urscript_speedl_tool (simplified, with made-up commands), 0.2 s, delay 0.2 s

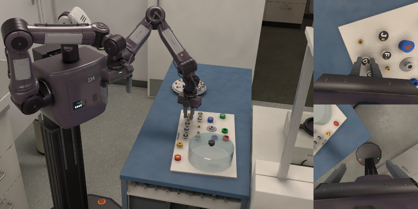R -146 736 1308, 0 100 0, -71 0 -71, 110. L 175 1038 1632, 0 100 0, 87 0 -49, 23. Base. Camera 1952, 1 51 86, 100 -1 0

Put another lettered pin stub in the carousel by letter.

right: speedl(in_tool([-0.002, 0.001, 0.000, 0.00, 0.00, 0.00]), a=5)
right: rq_move(0)
left: speedl(in_tool([0.151, -0.095, -0.078, 0.00, 0.01, 0.16]), a=5)
left: rq_move(254)
set_base([0.000, 0.000, 0.00])
